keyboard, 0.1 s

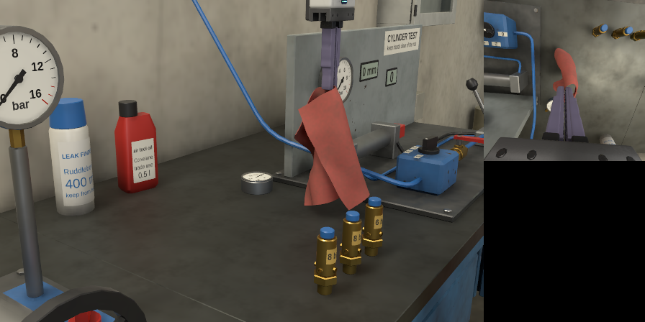R 145 127 900, 0 100 0, -61 0 -79, 2. Camera 361, 0 28 96, 100 0 0

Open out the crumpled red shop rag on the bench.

> x2
